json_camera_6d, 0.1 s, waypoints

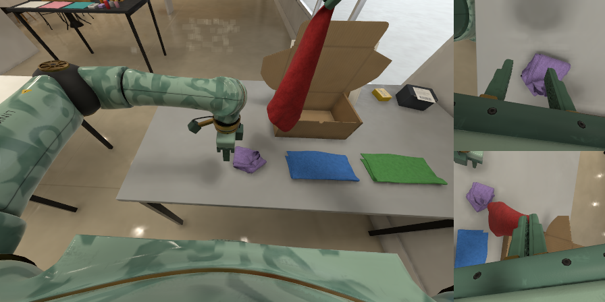R 196 -285 280, -48 19 86, -29 -96 5, 3. L 0 0 499, 1 56 83, 6 -83 56, 46. Base. Head 3 56. Camera 577, 0 -56 -83
{"right": {"position": [0.196, -0.285, 0.280], "rotation": [-0.828, 0.222, -0.515, -0.286, -0.957, 0.047], "gripper": 0.003}, "left": {"position": [0.000, 0.000, 0.499], "rotation": [-0.998, -0.042, 0.037, 0.056, -0.828, 0.558], "gripper": 0.046}, "base": [0.000, 0.000, 0.000], "head": [0.052, 0.980]}

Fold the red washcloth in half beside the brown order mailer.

{"right": {"position": [0.196, -0.284, 0.280], "rotation": [-0.830, 0.220, -0.512, -0.285, -0.957, 0.050], "gripper": 0.000}, "left": {"position": [0.001, 0.000, 0.499], "rotation": [-0.998, -0.041, 0.038, 0.055, -0.829, 0.557], "gripper": 0.046}, "base": [0.000, 0.020, 0.000], "head": [0.052, 0.979]}
